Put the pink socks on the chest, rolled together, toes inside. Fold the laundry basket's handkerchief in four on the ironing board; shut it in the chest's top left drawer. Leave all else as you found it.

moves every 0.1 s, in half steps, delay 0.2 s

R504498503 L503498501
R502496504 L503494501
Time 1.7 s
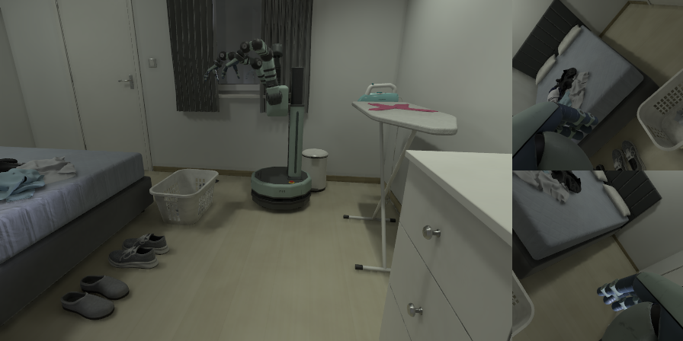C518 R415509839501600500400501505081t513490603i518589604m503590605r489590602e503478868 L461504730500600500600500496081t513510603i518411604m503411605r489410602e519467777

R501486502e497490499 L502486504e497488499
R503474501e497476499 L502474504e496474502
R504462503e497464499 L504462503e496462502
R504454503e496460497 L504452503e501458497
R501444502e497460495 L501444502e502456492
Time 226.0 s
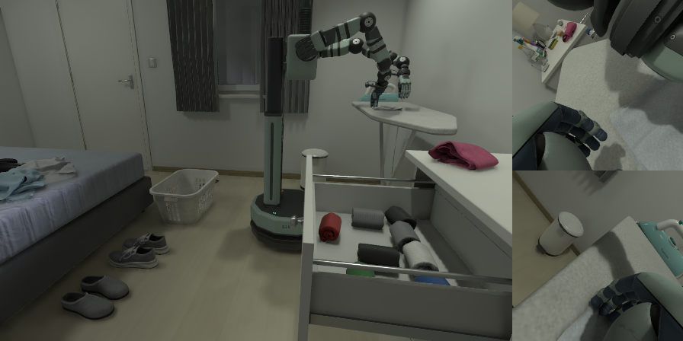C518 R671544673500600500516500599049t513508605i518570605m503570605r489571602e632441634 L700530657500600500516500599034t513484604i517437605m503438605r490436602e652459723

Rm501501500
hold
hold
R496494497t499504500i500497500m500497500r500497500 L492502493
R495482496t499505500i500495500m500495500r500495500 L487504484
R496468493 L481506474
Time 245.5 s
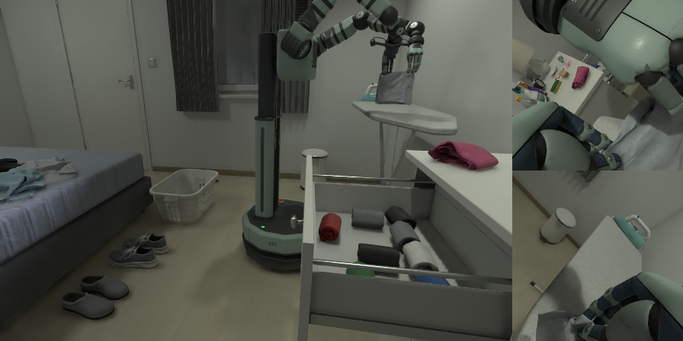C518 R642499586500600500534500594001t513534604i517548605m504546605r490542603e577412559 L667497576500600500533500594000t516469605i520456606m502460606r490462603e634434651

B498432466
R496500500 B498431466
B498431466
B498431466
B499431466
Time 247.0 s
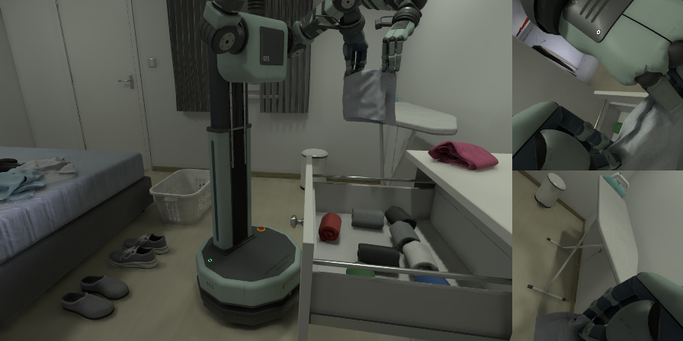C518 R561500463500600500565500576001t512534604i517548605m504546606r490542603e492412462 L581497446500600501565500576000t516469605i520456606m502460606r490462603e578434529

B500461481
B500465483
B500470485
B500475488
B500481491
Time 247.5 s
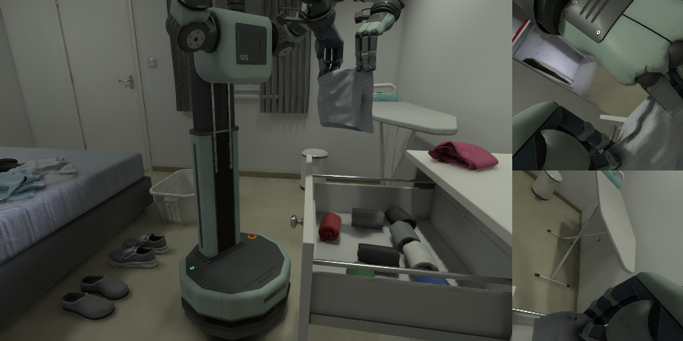C518 R539499442500600500570500571000t512534604i517548605m504546606r490542603e472412447 L557497423500600501570500571000t516468605i520456606m502460605r490462603e562434508

B500486493
B500491495
hold
B502496504
B505489510
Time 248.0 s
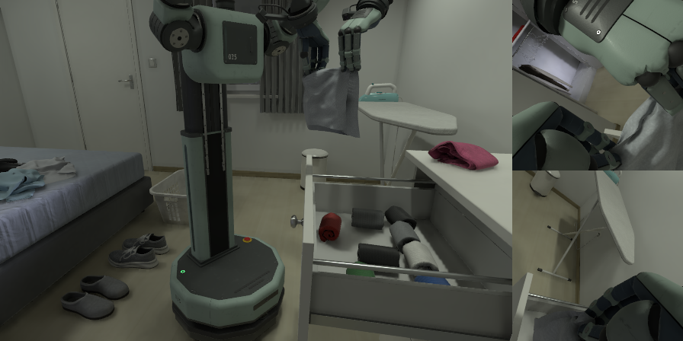C518 R531499435500600500572500569000t512534604i517548605m504546606r490542603e465412443 L548497415500600501572500569000t516468605i520456606m502460605r490462603e556434501

B508480517
B512472523
B516465529
B519458535
B522452540
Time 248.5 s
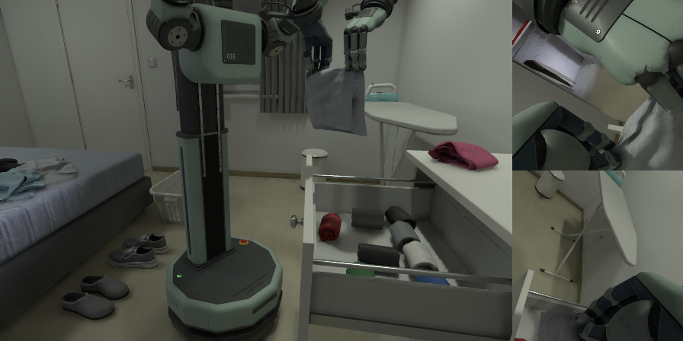C518 R532499430500600500568500573000t512534604i517548605m504546606r490542603e466413431 L551497412500600500568500573000t516468605i520456606m502460605r490462603e553434496

B525448545
B527444548
B528440551
B529438552
B530437554
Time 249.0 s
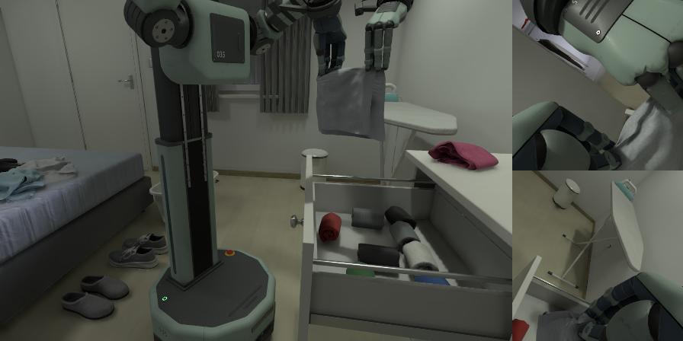C518 R536499415500600500557500582000t513534604i517548605m504546606r490542603e470413409 L557497400500600500557500582000t516468605i520456606m502460605r490462603e548434485

B530437554
B530438553
B529440551
B528443549
B525447546
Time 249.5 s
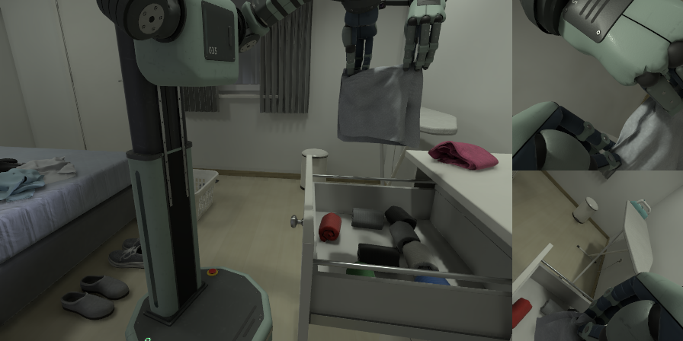C518 R546499394500600500538500593000t513534604i517548605m504546606r490542603e485412371 L570497384500600500537500593000t516468605i520456606m502460605r490462603e542434463

B523451542
B520456537
B517463531
B513470525
B509478519
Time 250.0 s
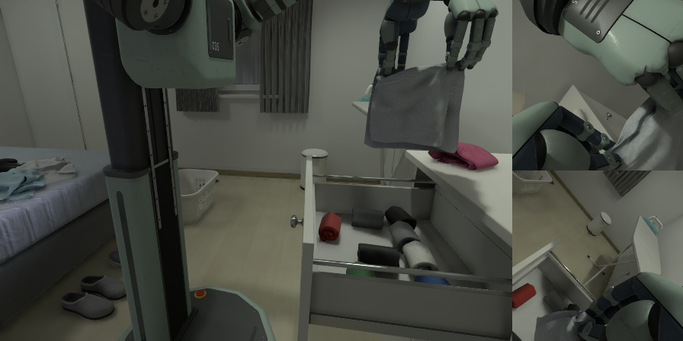C518 R557500381500600500522500597000t513534604i517548605m504546605r490542603e498412350 L582497375500600500522500598000t516468605i520456606m502460605r490462603e541434450

B506486512
hold
hold
hold
hold
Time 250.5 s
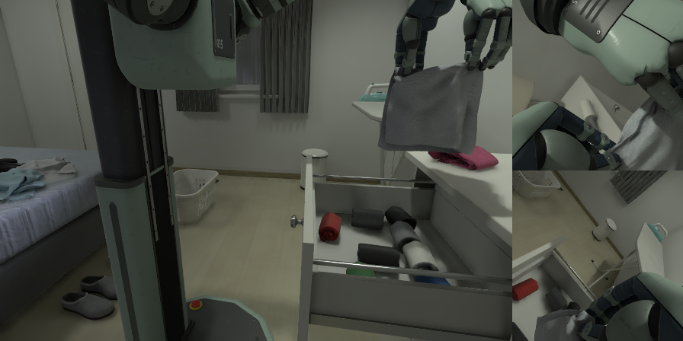C518 R560499378500600500518500598000t513534604i517548605m504546605r490542603e502412345 L586497372500600500517500598000t516468605i520456606m502460605r490462603e541434447

hold
hold
hold
hold
hold
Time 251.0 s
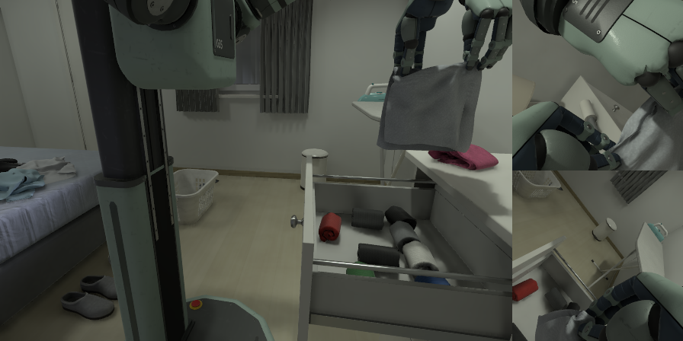C518 R560499378500600500518500598000t513534604i517548605m504546605r490542603e502412345 L586497373500600500517500598000t516468605i520456606m502460605r490462603e541434446

hold
L496498502
hold
hold
hold
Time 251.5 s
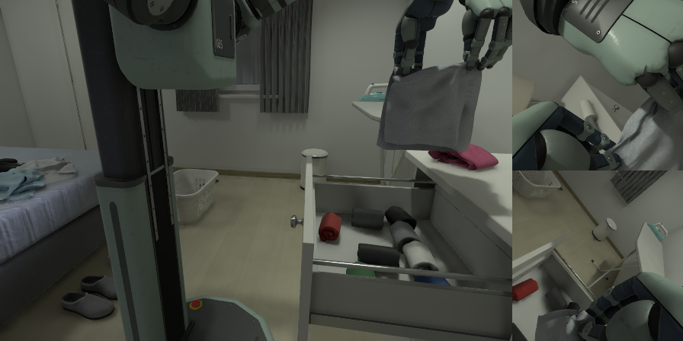C518 R560499378500600500518500598000t513534604i517548605m504546605r490542603e502412345 L586497373500600500517500598000t516468605i520456606m502460605r490462603e541434446

hold
hold
hold
hold
hold
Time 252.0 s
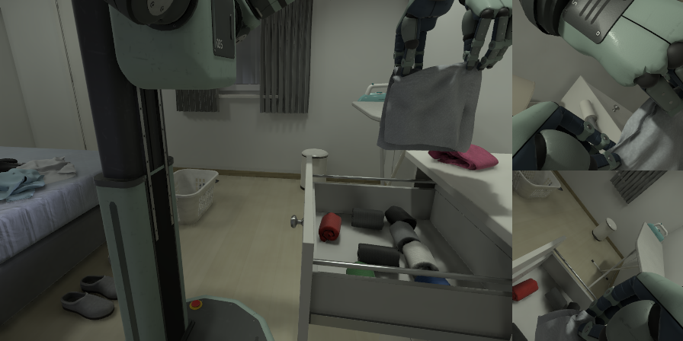C518 R560499378500600500518500598000t513534604i517548605m504546605r490542603e502412345 L586497373500600500517500598000t516468605i520456606m502460605r490462603e541434446

hold
hold
hold
hold
R499512519499500498500 L499512519499500498500
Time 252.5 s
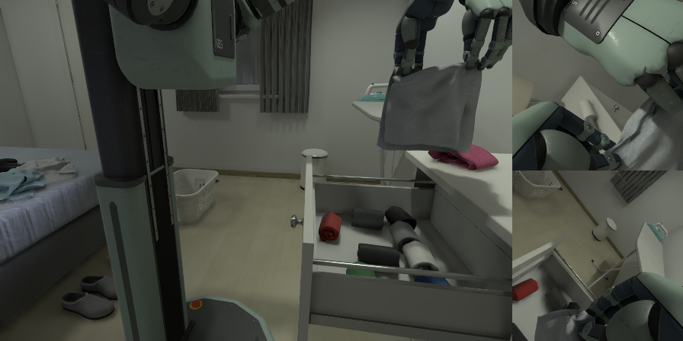C518 R560499378500600500518500598000t513534604i517548605m504546605r490542603e502412345 L586497373500600500517500598000t516468605i520456606m502460605r490462603e541434446

R498528539500500496500 L500530538500500496500
R501546561499498494500 L501546561498498492500
R502556576498498492500 L502556576498498492500
R503562582498498492500 L503562582498498492500
R503564582498498492500 L503566582497498490500
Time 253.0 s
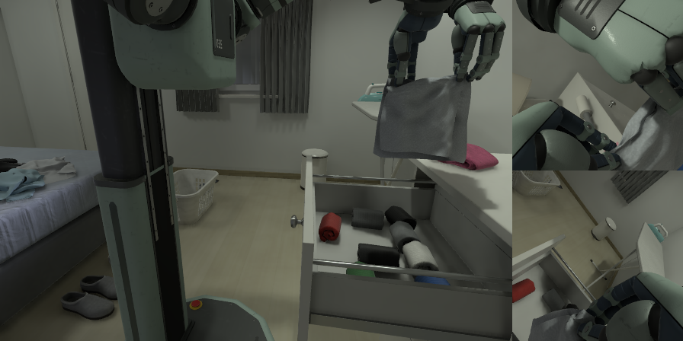C518 R561507387503600499517500599000t513534604i517548605m504546605r490541603e507415352 L586505382504600500516500599000t516468605i520456606m502460606r490462603e542431454

R503568578497500490500 L503566578497500490500
R502572576499500489500 L503570573499500489500
R502574572499500489500e540556529 L504574568499500489500
R504578568499500489500e544566506 L506578567500500491500
R507580564499500489500e546576501 L508580566500500491500
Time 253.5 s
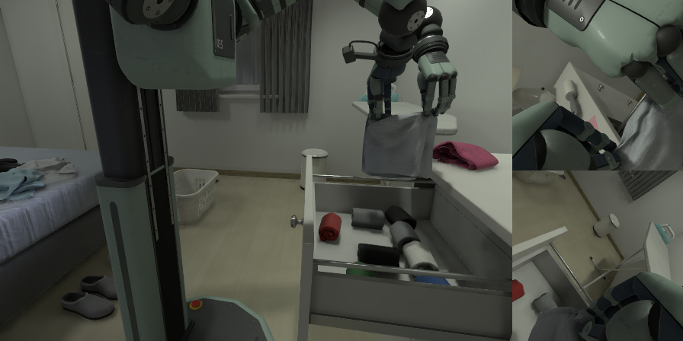C518 R562525408511599497516501599000t513534604i517548605m504546605r490541603e517426365 L588524403512599498516500599000t516468605i520456606m502460606r490462603e544434465

R506580562499500489500e544584502 L508580562499500489500
R503578553500502491500e538586498 L504576550500500491500
R500574534502502492500e530582500 L502574533502500492500
R495570503507500492500e523574488 L496570502508498494500
R490566473510500493500 L492562472511498494500
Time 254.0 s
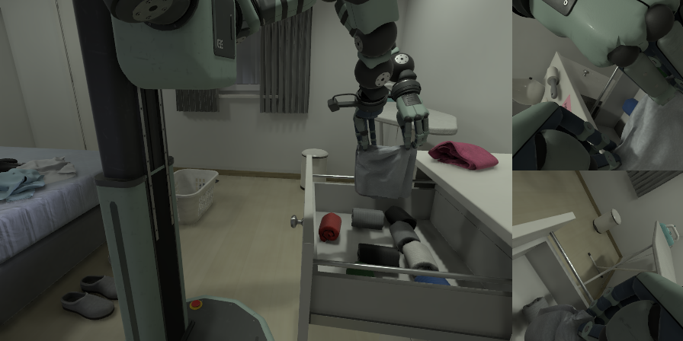C518 R565547424520598497516500599000t513534604i517548605m504546605r490542603e527447366 L590545419520598497516500599000t516468605i520456606m502460606r490462603e549446470

R486560448512500496500 L488556448512500496500
R486554435512500498500 L486552435510500497500
R484548432510500497500 L485546429510500497500
R482544428506500499500 L484544427508500498500
R483542430504500500500 L484544427
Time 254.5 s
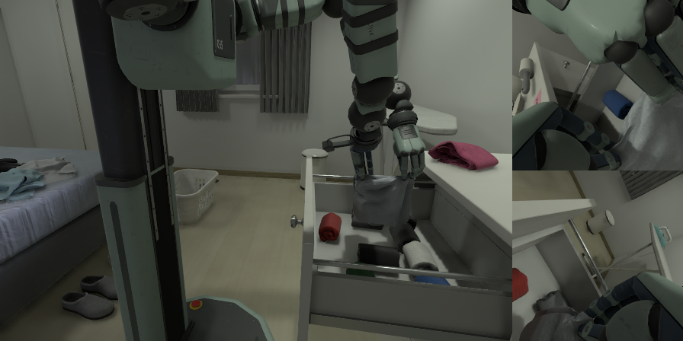C518 R563563415524597506516490598000t513534604i517548605m504546606r490542603e530461354 L588562409524597506516491598000t516469605i520456606m502460605r490462603e551457456

R483544430 L483546430504500498500
R482546432 L484548432
R483546434 L486548431
R485546438 L486546435
R484544440 L486544440497500499500
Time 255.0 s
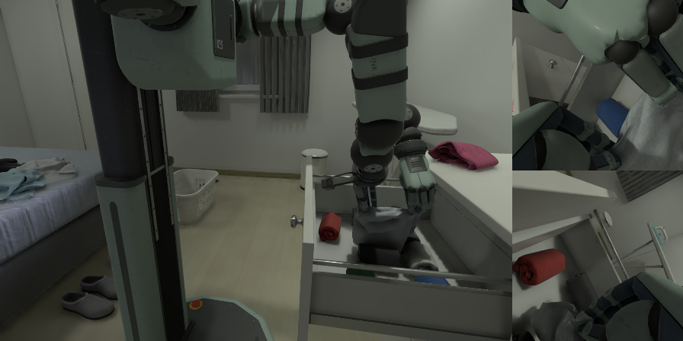C518 R559575396524597509515487598000t513534604i517548605m504546606r490542603e528471343 L584575390524597510516486598000t516469605i520456606m502460605r490462603e549471441

R486540444497502499500 L486542444496500500500
R488538452496500500500 L490540451496500500500
R488534456496500500500 L491536457
R489528463496500500500 L492532464497500499500
R492520472 L495522473
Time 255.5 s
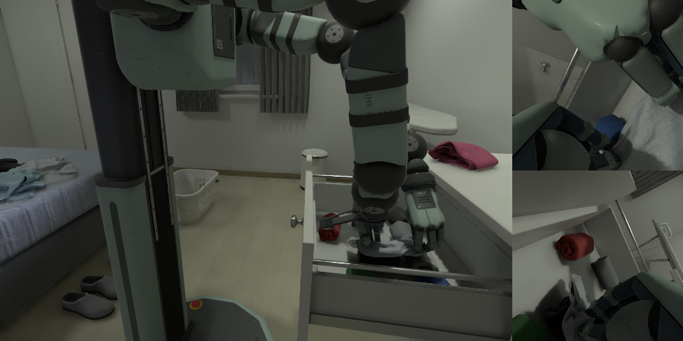C518 R556586382524597508516488598000t513534604i517548605m504546606r490542603e526479337 L581586375524597507516489598000t516469605i520456606m502460605r490462603e543485433

R493514483 L495514482
R496506493
hold
hold
hold
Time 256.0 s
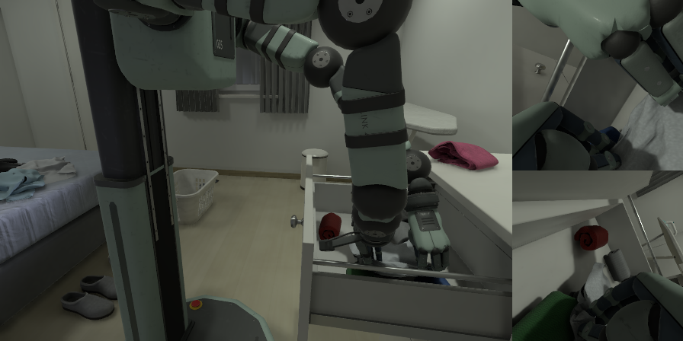C518 R555591375524597506516490598000t513534604i517548605m504546606r490542603e524483334 L580592368524597506516490598000t516469605i520456606m502460605r490462603e537497429

R499500503 L499498503
Rt502520491r500499499 L497498504t500476490r500499500
R499500503t501512495i500494497m500498498r499504500 L496498505t499484494i497508497m501500499r499494500
R501500502t500496499i500505499m500508499r499515501 L497498504t497501499i499492501m501487501r499485501
Rt499484500i500513500m500513499r500516500 Lt497513499i499485500m500483500r499479500
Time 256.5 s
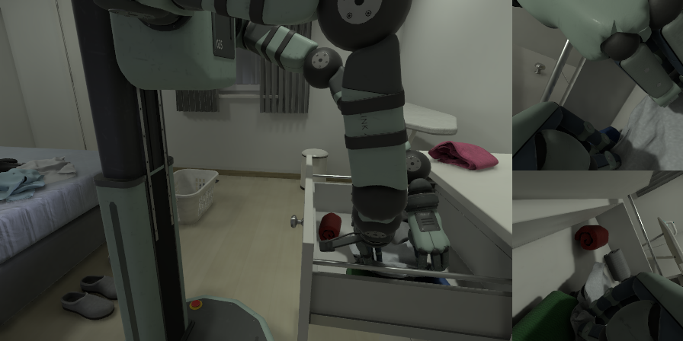C518 R555592375524597506516490598000t513534604i517548605m504546606r489542603e524484335 L580592368524597506516490598000t516468605i520456606m502460606r490462603e537497429

Rt499481501i500514501m500515500r501513499 Lt497517500i499483499m501481500r500485500
Rt500483501i500513501r501508498 Li499486498m501487499r501492499
Rt500492500i500506500m500505500r500506499 Lt500507500i499494499r501494499
Rt500496500i500501500m500501500 Lt500502500m500498500
R501496502t500498500i500498500r500502500 L496496505
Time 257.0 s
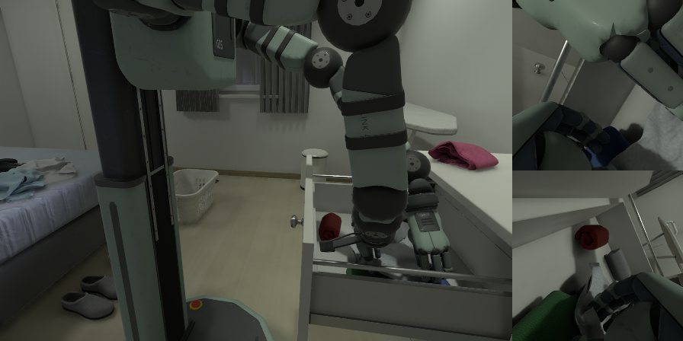C518 R555592375524597506516490598033t512517604i517563606m504562605r490559602e524484335 L580592368524597506516490598031t512482605i518438605m503439605r489442602e537497429

R499490503t500499500 L495488503
R496480502t500501500e499486489 L495478503
R496464502t500502500 L491462505498500501500
R494448501 L489448508496500502500
R493436504499500503500 L492436518491500505500e534430530
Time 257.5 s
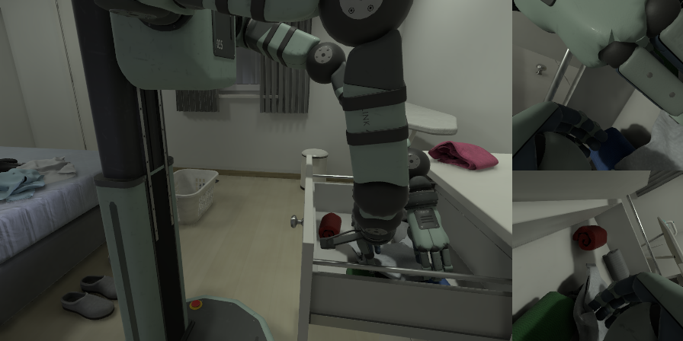C518 R555589375524597506516490598034t512515604i517562606m504562605r489562602e525480333 L579589368524597506516490598033t512483605i517438605m503438606r490438602e540490429

R491430505499500507500 L495428530486500508500e538434550
R491426505498500510500 L501424540479500511500
R491426505497500511500 L503424548475500513500
R491438505498500510500 L503436544477502512500
R493454504499500507500 L502454533482502509500
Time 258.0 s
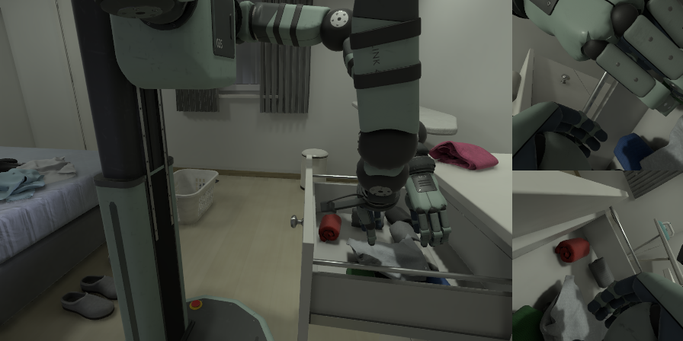C518 R553573376520598505516491598033t512517604i517562606m504562605r490562602e525464333 L578573373519598496516501599033t512483605i517438605m503438606r490438602e548474439

R496474502 L500476518490500507500
R498490501498498501500
L499498498500500500500
R500500500500500500500
L498498501
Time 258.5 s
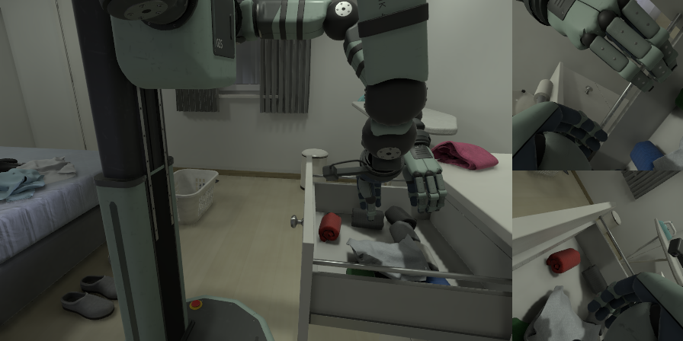C518 R552563376515599504516494599033t512517604i517562606m504562605r490562602e524453334 L579563380511598483516515598033t512483605i517438605m503438606r490438602e551469450

R496496502t500501500i500498500m500499500r500498500 L498496505
R485482506499500503500t500505500i500494500m500495500r500495500 L496482518501496502500
R473464512498500508500t500508500i500491500m500492500r500492500 L495466532504490503500
R459444522496500514500t500511500i500489500m500489500r500490500 L491448548506484503500
R447434528497498515500t500509500i500494500m500493500r500495500 L490434562508480502500
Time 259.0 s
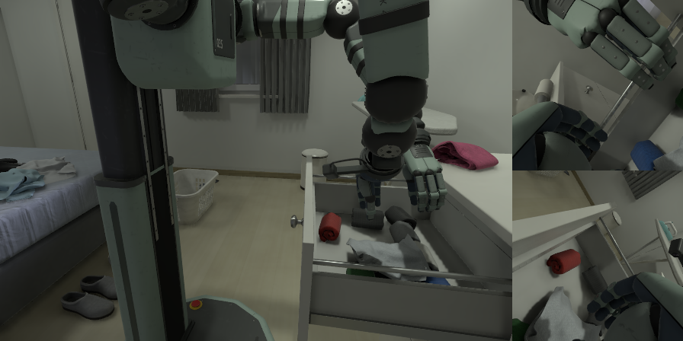C518 R550561377513599503516494599027t513519604i517558606m504560605r490559602e523449335 L579561382511598484513514598033t512483605i517438605m503438606r490438602e552464453

R434442529498498517500t500503500i500495500m500495500r500495500 L489426569508478502500
R425460529499500519500t500503500m500497500r500497500 L489426569509478504500
R418486525500500516500t500504499i500495499 L489430569510478506500
R414508525501500515500t500501500i500499500 L490432566508478507500
R411522525503500514500t500502499i500499499 L489440565506474508500e467442554
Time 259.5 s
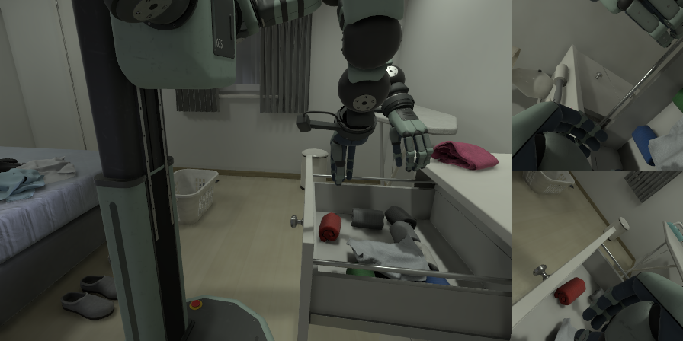C518 R533548384498600501516499599009t513528604i517549606m504550605r489550602e519435339 L576543399510599494494507600033t512483605i517438605m503438606r490438602e547440466

R417530524502500512500t500500501i500502500 L486450564506472508500e466452552
R437544518502500508500 L484460563506470511500
R458560511501498506500 L484464563506468511500
R478574505 L483468561507468512500
R489580501 L483466561505468513500
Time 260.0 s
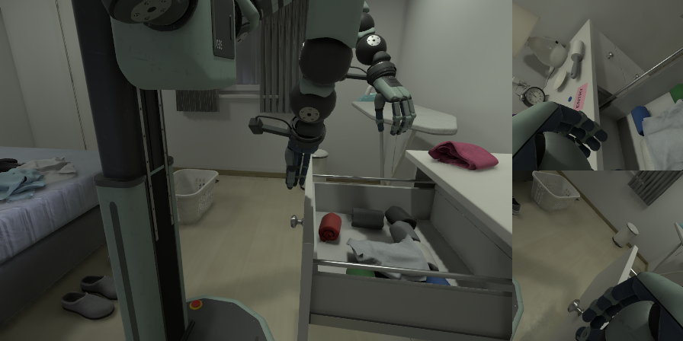C518 R513556389487599503516500599006t513530605i517549605m504549605r490549602e525447340 L573529418503600501468500595033t512483605i517438605m503438606r490438602e537426479

R495574498 L483466561504468512500
R495562498 L481466562506466511500
R496540500 L481466562506468511500
R497520499 L483466561504468512500
R499506498 L483468561504468512500
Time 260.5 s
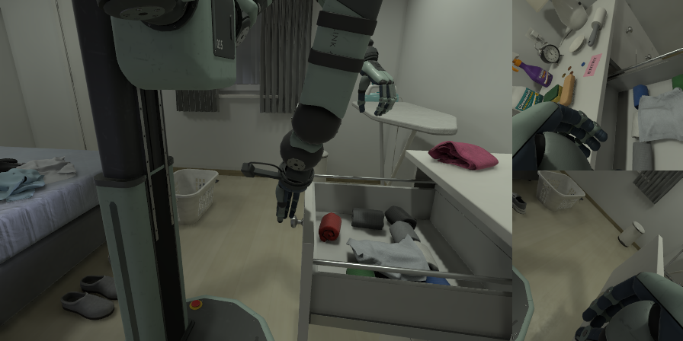C518 R511575390486599503516500599006t513530605i517549605m504549605r490549602e528466341 L568520434491600505441491580033t512483605i517438605m503438606r490438602e525417490

L484470559506470511500
R500500500 L487474548505476509500
L490480532504482507500
L493490517502490504500
L496496505501496502500
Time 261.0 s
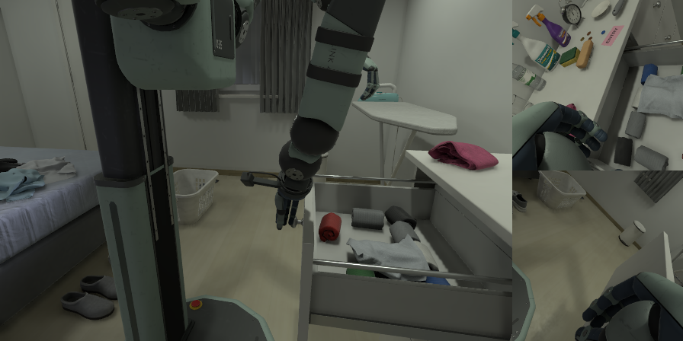C518 R511577390486599503516500599006t513530605i517549605m504549605r490549602e528467341 L564513450481598504423483561033t512483605i517438605m503438606r490438602e514412496

L498498501
hold
hold
hold
L498498496
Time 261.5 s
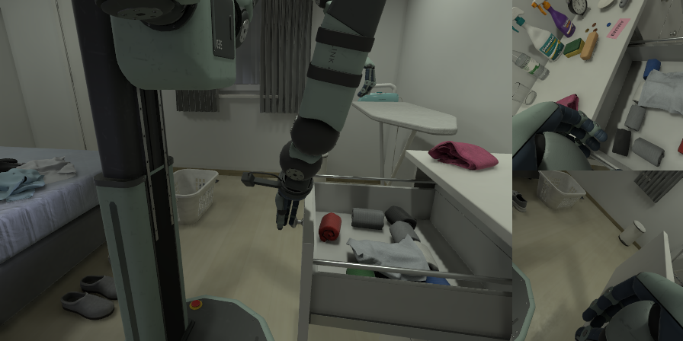C518 R511577390486599503516500599006t513530605i517549605m504549605r490549602e528467341 L564512451479598504421481559033t512483605i517438605m503438606r490438602e513411496

hold
L498500496
hold
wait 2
R509498495499500494500
R523498492497500486500
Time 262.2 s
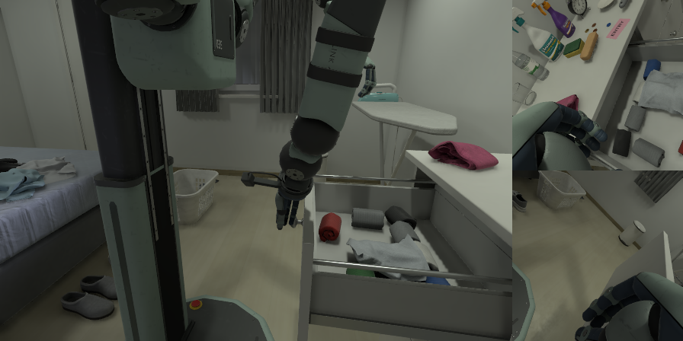C518 R511577390486599503516500599006t513530605i517549605m504549605r490549602e528467341 L564512451480598504421481559033t512483605i517438605m503438606r490438602e514411496

R536498490497502477500
R546498489497502472500
R562498485495502469500
R575498483495502469500
R581496482496502471500
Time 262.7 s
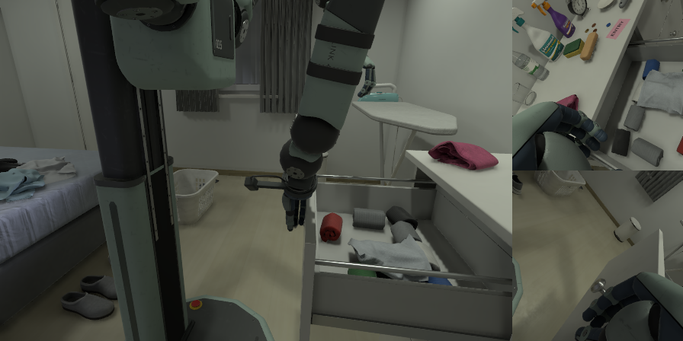C518 R519577388504600500516500599006t513530605i517549605m504549605r490549602e528466340 L564512451480598504421481559033t512483605i517438605m503438606r490438602e514412496

R585496482496502471500r499499500
R587496481495502469500
R587498481495500469500
R585498482493500470500
R585498482493502470500r499498499
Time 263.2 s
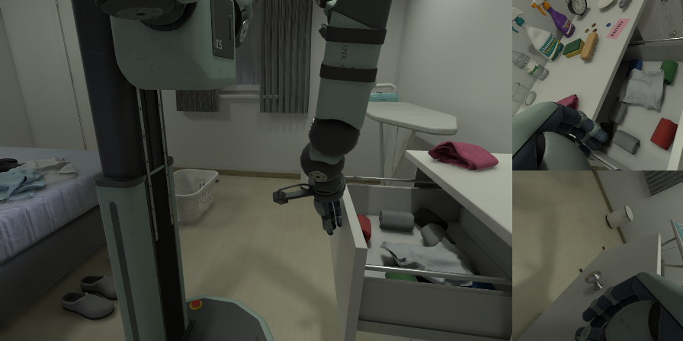C518 R541577384529595495516501599006t513530605i517549605m504549605r490550603e528466340 L564512451480598504421481559033t512483605i517438605m503438606r490438602e514412496

R585498482495502469500e499520494
R587498481495502469500e498526492
R587498481495502469500
R587498481495500469500
R581498482495500473500r499501501
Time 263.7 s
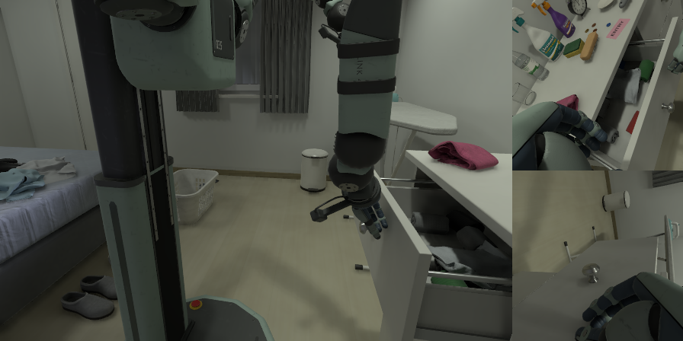C518 R563577379553584490517502599006t513530605i517549605m504549605r490548601e528471340 L564512451480598504421481559033t512483605i517438605m503438606r490438602e514411496

R576498482495500478500
R567498485498500483500r499502501
R557496488498502488500
R541496492r499502501
R528496494r500503501
